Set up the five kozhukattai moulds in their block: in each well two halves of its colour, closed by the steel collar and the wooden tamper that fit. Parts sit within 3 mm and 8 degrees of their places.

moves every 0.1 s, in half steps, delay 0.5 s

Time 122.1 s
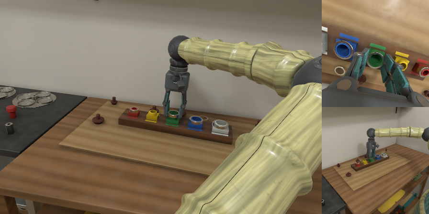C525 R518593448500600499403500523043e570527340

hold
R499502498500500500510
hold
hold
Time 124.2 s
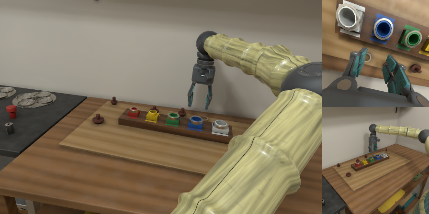C525 R546589464499600499403500523053e568532347

hold
hold
R498514501
R498530501e507516501
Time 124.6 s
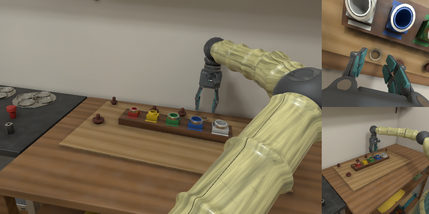C525 R553594468500600499403500523053e567535349

R498544501e510522502
R500546500e508520503
R497538499
R497524499
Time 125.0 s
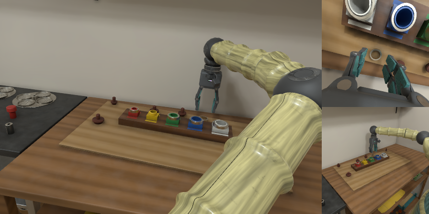C525 R553595468500600499403500523053e567535349

R499512498
hold
hold
R498498501500500500480
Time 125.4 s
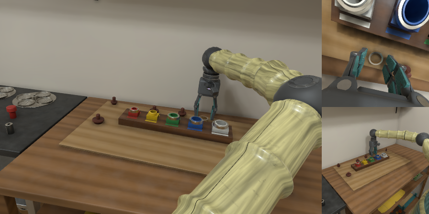C525 R553604468500600499403501523053e569539350

hold
hold
hold
R499496498
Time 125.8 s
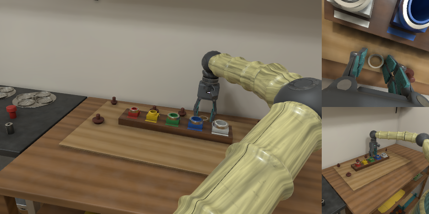C525 R553607468500600499403500523053e569540350

R497480499500500500494
R495460498
R479436494e491476495
R463422489e489468492
R440426482e488464493
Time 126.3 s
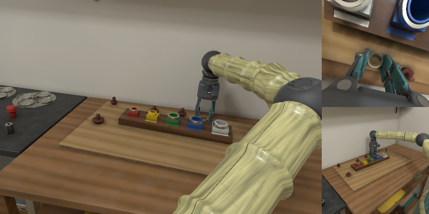C525 R552606468500600499403500523039e569540350

R420442477e488464493
R406464472e487468495
R402478472e486474498
R399492471e485478501
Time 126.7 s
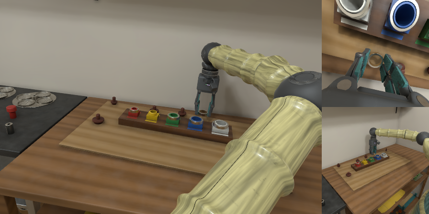C525 R550597467500600499403500523039e568537349

R397498470e484480503
R398498469e483482506
R402500472e480484510
R415508477e481488511
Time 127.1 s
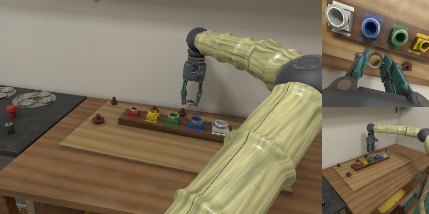C525 R532586462501600499403501523038e566529347

R432518480e486494511
R461524488e493502508
R485524496e499508507
R498516501
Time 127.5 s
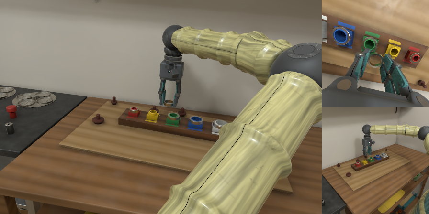C525 R511585456501600499403501523038e562524347

hold
hold
R499498498
hold
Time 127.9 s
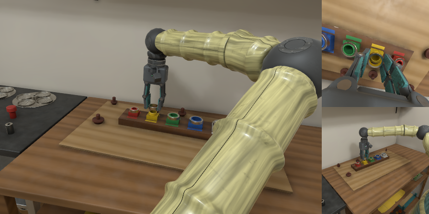C525 R499589453501600499403501523038e559522350

R500504500
R498508501
R498510501
R498510501
R500510500
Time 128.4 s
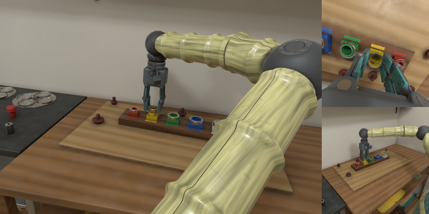C525 R499591453500600499403500523038e559523350

R500510500
R500510500
R498508501
R498506501
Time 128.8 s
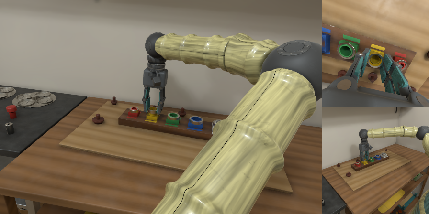C525 R499593453500600499403500523038e559524350

hold
R499500498
hold
hold
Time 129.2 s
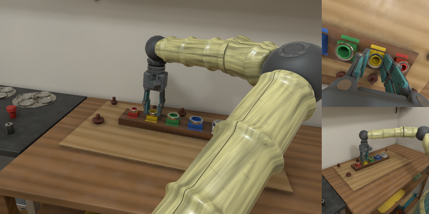C525 R499595453500600499403500523038e559524350

R500500500500500500510
R500500500500500500509
hold
hold
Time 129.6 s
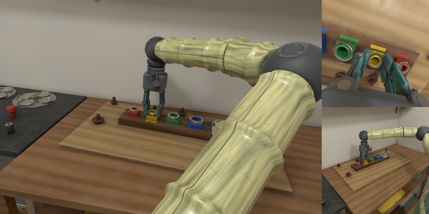C525 R499596453500600499403500523038e559525351

R500494500
R500478500
R496462500e495490498
R486452498e490486498
